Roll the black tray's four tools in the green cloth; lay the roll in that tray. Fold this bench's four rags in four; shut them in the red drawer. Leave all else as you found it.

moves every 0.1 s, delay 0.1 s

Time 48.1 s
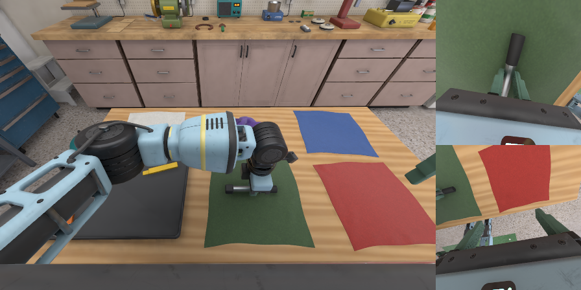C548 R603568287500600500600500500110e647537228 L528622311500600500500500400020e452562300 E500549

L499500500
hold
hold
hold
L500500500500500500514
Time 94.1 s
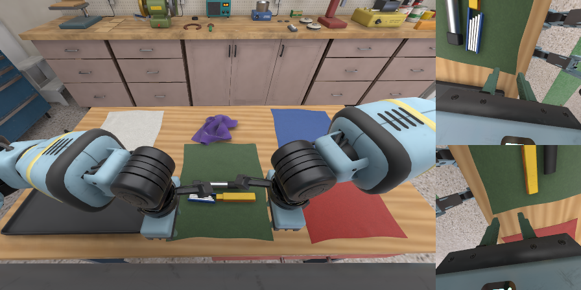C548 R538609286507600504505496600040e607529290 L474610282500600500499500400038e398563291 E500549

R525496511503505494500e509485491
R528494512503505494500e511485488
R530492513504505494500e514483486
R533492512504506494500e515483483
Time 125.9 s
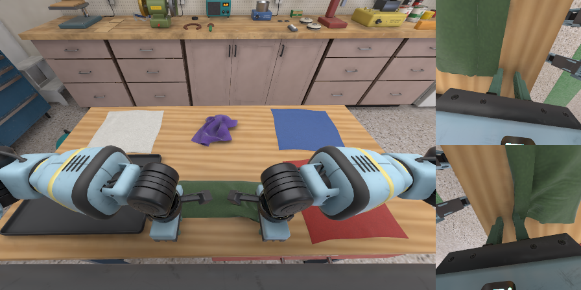C548 R530623280500600499500501600023e607566287 L473623283500600500500500400023e397567289 E500549

R499500484500500500503 L500500484500500500503
R500500487 L500500487
R500499492500500500507 L500498492500500500507
R500492497 L500492497
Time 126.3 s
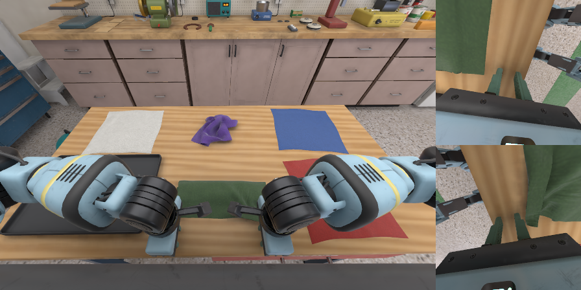C548 R530623275500600499500501600032e607567288 L473622277500600500500500400032e397568289 E500549

R499485501500500500510 L500486501499500500510
R499481504 L500482504
R500481505500500500514 L500482506500500500515
R500482509 L500483509
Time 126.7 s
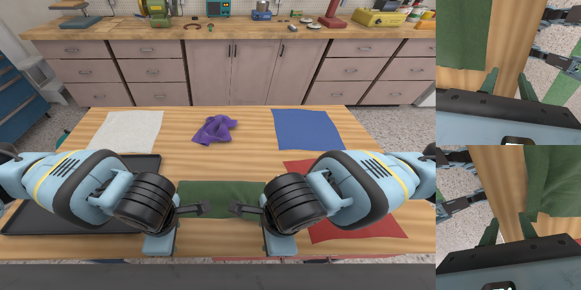C548 R530615275500600500500500600057e606563289 L473615278500600500500500400057e398564290 E500549

R500484512500500500515 L500484512500500500515
R500486514 L500485514
R501487515499500500509 L500487515500500501509
R501489513 L500490513
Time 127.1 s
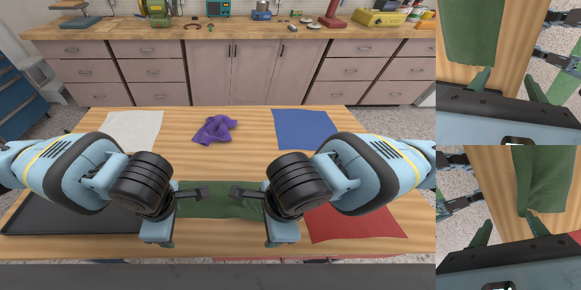C548 R530609281500600499500501600080e607559290 L473609283499600500500500400080e397560291 E500549

R500493510500500500500 L500493510
R500496505 L500497506
L500499502
hold
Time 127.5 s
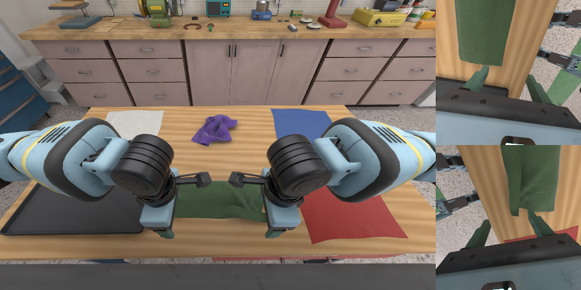C548 R530607284500600499500501600080e607557290 L473607286499600500500500400080e397558291 E500549

hold
R497501506500500501500 L503500505500500498500
R495501512500500502504 L505500511500500497503
R493500517500500503500 L506500517500500497500
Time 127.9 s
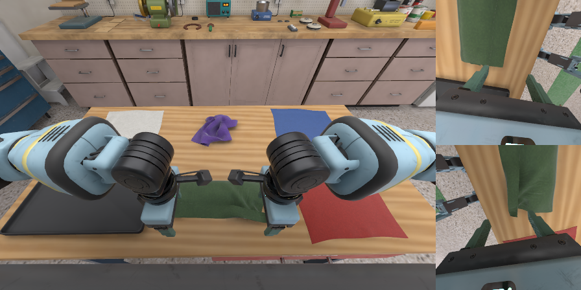C548 R529607286499600499500501600083e607557290 L475607288501600500500500400083e397558291 E500549

R491500520501500504500 L508500520501500496500
R490500521501500505500 L510501522501500495500
R490500521500500505500 L511500522500500495503
R489500520500500505500 L511500521500500495500
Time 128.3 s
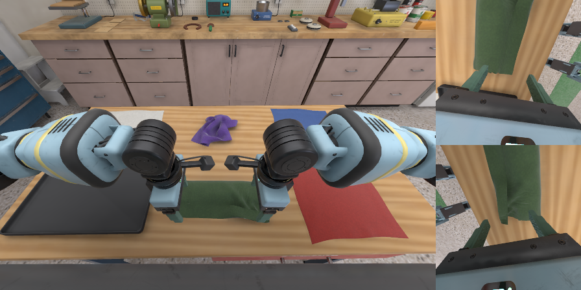C548 R525607295492600500500500600084e607558290 L478607297508600500500500400086e398559291 E500549

R489501518500500504503 L510501519500500495500
R489504516501500504500 L510504518500500495500
R490508514501500504500 L510507516501500495500
R489512513500500505500 L511511515501500496500
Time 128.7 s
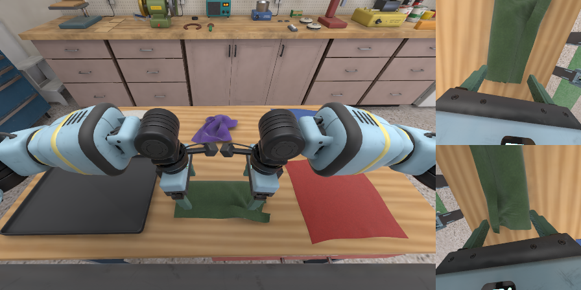C548 R520609302486599500500500600087e605560291 L483608305515599500500500400086e399561292 E500549

R489514512500500504500e496506501 L510514514500500496500
R491514509500500503500 L508513511500500496500
R494511506500500503500 L506511508
R497506503 L503506504
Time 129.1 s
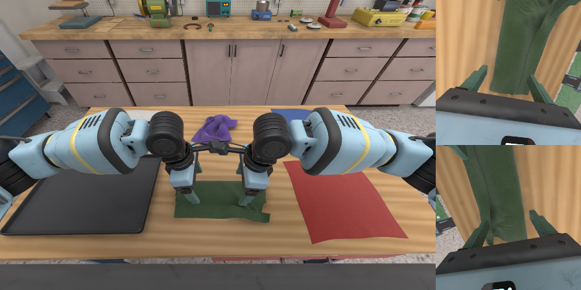C548 R516614306481598500500500600087e603563291 L487614310520598500500500400086e401565292 E500549

hold
L500500500
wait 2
R500502500 L500502501e499497500
R500504501 L500504501500500499500
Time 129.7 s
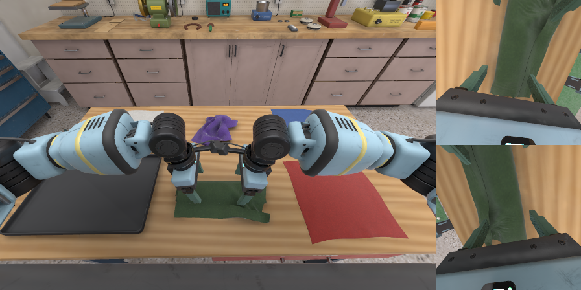C548 R516615307480598500500500600087e603563291 L487615310520598500500500400086e401565292 E500549

R500505501 L500505501
R500506500 L500506501
R500505500 L500505501
R500505501 L500506500
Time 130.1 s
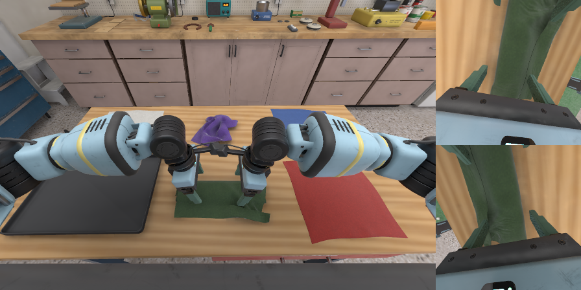C548 R516617307480598500500500600087e603565291 L487617311521598500500500400086e401566292 E500549

R500506501501500500500 L500506500
R500506500 L500506500
R500506499 L500505500
R500506500 L500506500
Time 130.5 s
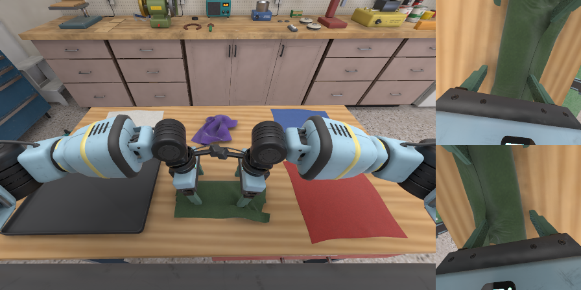C548 R516620307480598501500499600087e603566290 L487620311521598500500500400086e401567291 E500549

R500506500 L500506500
R500505500 L500506500
R500504500 L500505500
R500503500
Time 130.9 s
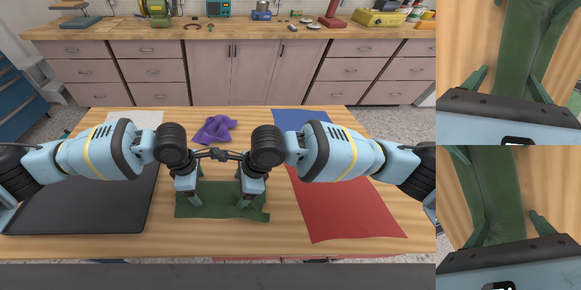C548 R516622307480598501500499600087e603567290 L487622311521598500500500400086e401568291 E500549

hold
hold
hold
R500500500500500499495 L500500500500500500495
hold
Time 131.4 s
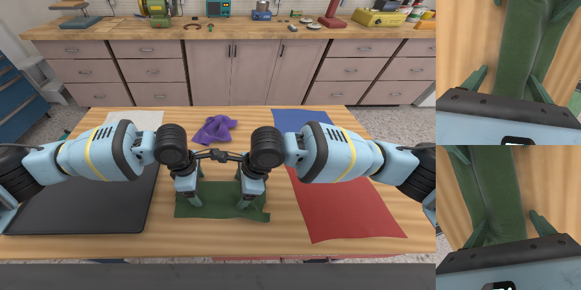C548 R516622307480598501500499600087e602567290 L487622311521598500500500400086e401568291 E500549

L500500501500500500495
R500500500500500500495
L500500500500500500495
R500500500500500500495
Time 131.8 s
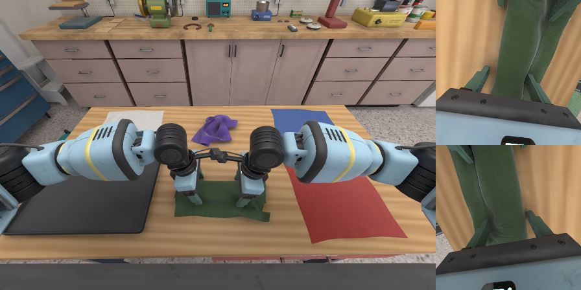C548 R516622307481598501500499600077e602567290 L487622311521598500500500400072e401568291 E500549

L500500500500500500495
R500500500500500500495
L500500500500500500495
R500500500500500500495
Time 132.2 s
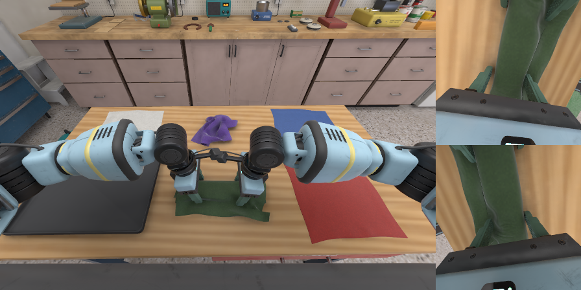C548 R516622307481598501500499600067e602567290 L487622311521598500500500400062e401568291 E500549

L500500500500500500495
R500500500500500500495
L500500500500500500495
R500500500500500500495
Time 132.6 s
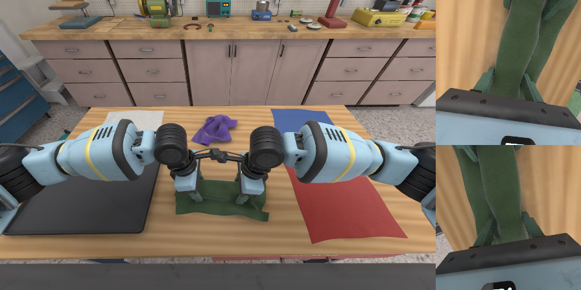C548 R516622307481598501500499600057e602567290 L487622311521598500500500400055e401568291 E500549

L500500500500500500495
R500500500500500500495 L500500501
hold
R500500499500500500495
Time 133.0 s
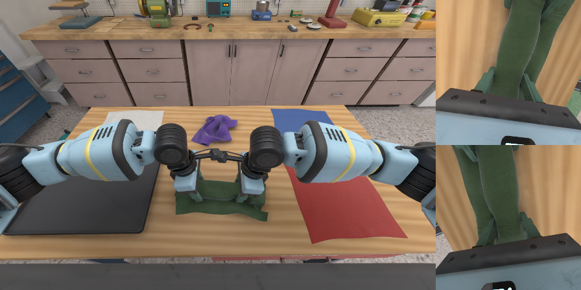C548 R516622307481598501500499600050e602567290 L487622311520598499499500400055e401568291 E500549

hold
hold
hold
R500501499499499500495
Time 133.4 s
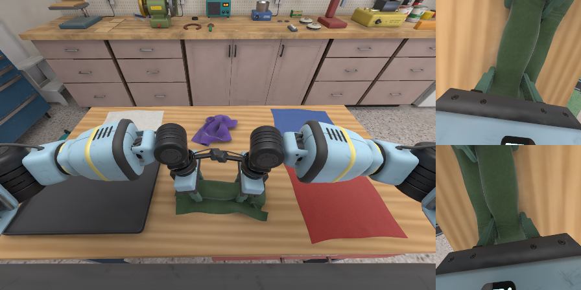C548 R516622307481598501501499600048e602567290 L487622311520598499499500400055e401568291 E500549

hold
hold
R500498499 L500498501
R500495499 L500495501
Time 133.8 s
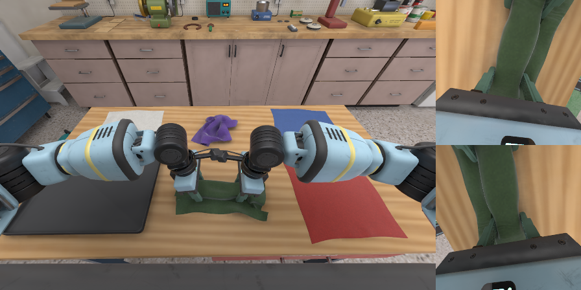C548 R516622307481598500501500600048e602567290 L487622311520598499499499400055e401568291 E500549

R500491499 L500491502
R499489499 L500488502
R499487499 L500486501
R499486498 L500485501
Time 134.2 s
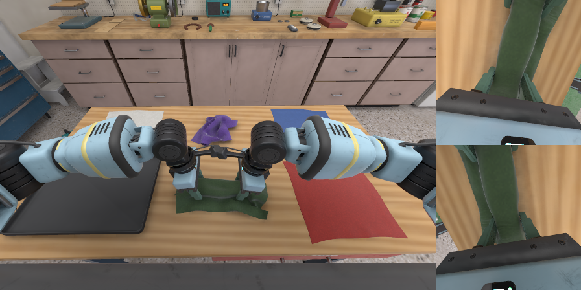C548 R516618307481598501501499600048e602565291 L487618311520598499499499400055e401566291 E500549

R499485498 L500484501
R499484499500499501500 L500484501
R499481498 L500482501
R500479497 L500479501
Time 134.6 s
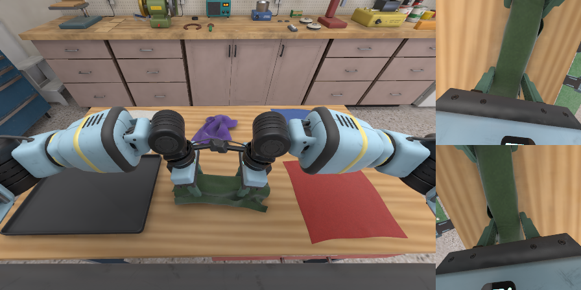C548 R516611307480598501501499600048e603562291 L487611311520598499499499400055e401563292 E500549

R499478497 L500478500
R499478497 L500478500
R499480497 L500479500
R499481497e500487503 L500481499e500487503
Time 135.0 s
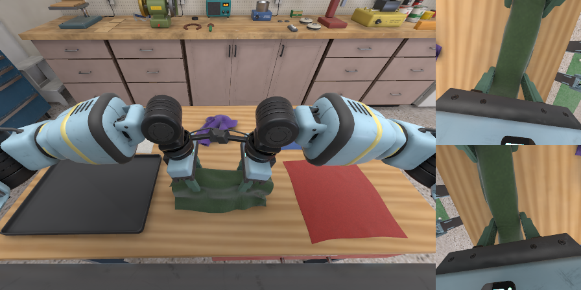C548 R516602307480598501501499600048e603558292 L487602310521598499499499400055e401559293 E500549

R499485497 L500484500
R499488498 L500487500
R499493498
hold
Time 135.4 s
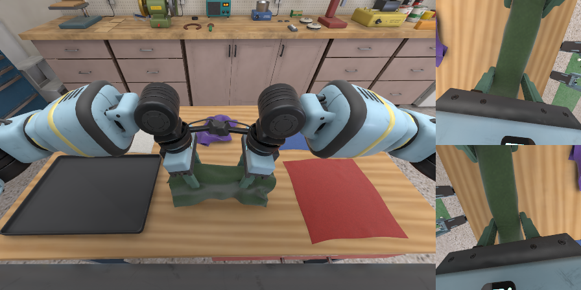C548 R516597306481598501501499600048e602554293 L487597309521598499499500400055e401556294 E500549

hold
hold
hold
hold
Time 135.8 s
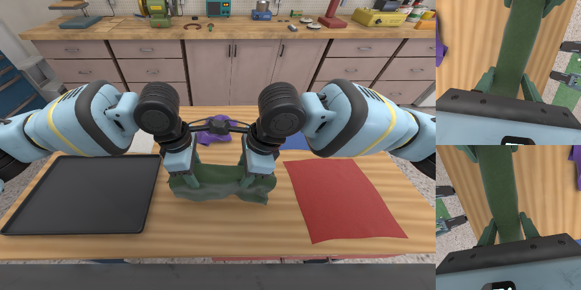C548 R516597306481598501501499600048e602554293 L487597309521598499499499400055e401556294 E500549

hold
hold
hold
hold
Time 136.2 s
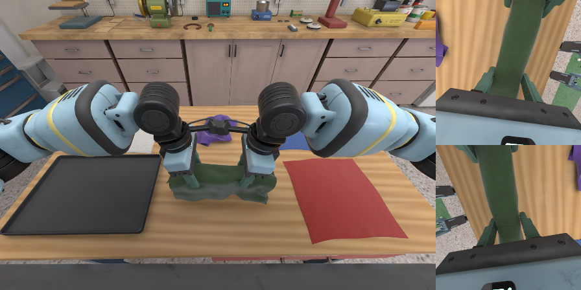C548 R516597306481598501501499600048e602554293 L487597309521598499499499400055e401556294 E500549

hold
hold
hold
hold
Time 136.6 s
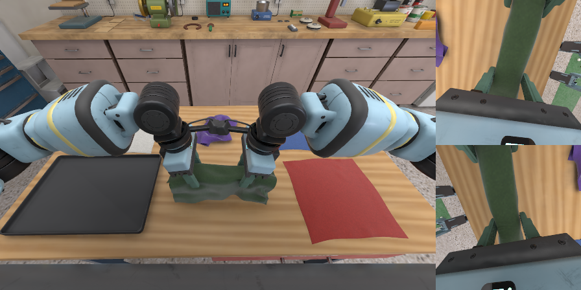C548 R516597306481598501501499600048e602554293 L487597309521598499499499400055e401556294 E500549

hold
hold
B500501500
B500502500
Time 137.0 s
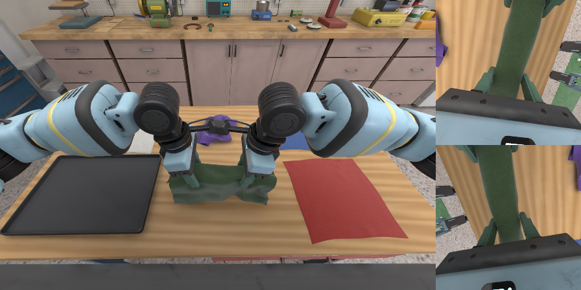C548 R516597306481598501501499600048e602554293 L487597309520598499499499400055e401556294 E500549

B500503500
B501503500
B501504500
B501505500
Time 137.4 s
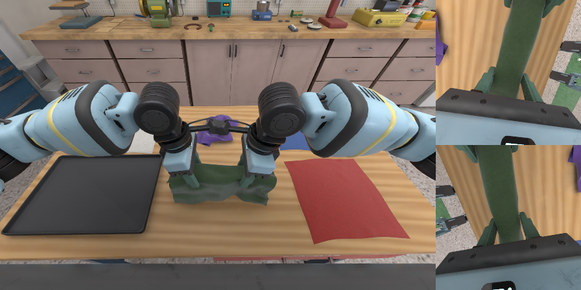C548 R516597306481598501501499600048e602554293 L487597309520598499499499400055e401556294 E500549

B501506500
B501507500
B500507500
B501508500
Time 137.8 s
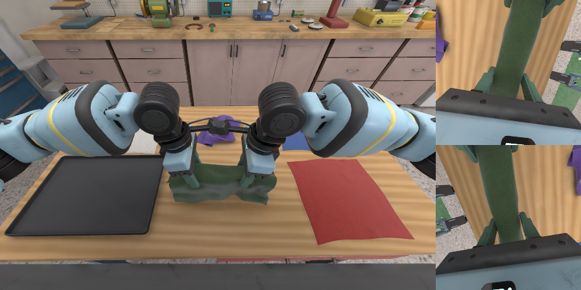C548 R516597306481598501501499600048e603554293 L487597309521598499499499400055e401556294 E500549

B501508500
B501509500
B501509500
B501510500
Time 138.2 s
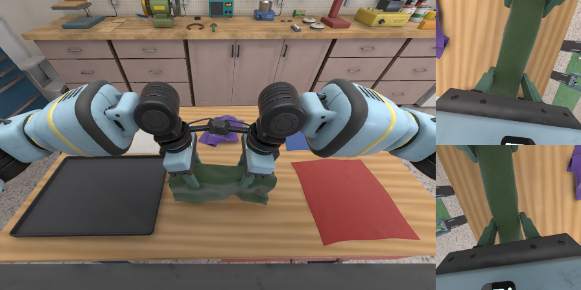C548 R516597306481598501501499600048e602554293 L487597309521598499499499400055e401556294 E500549

B501510500
B502510500
B502511500
B501511500
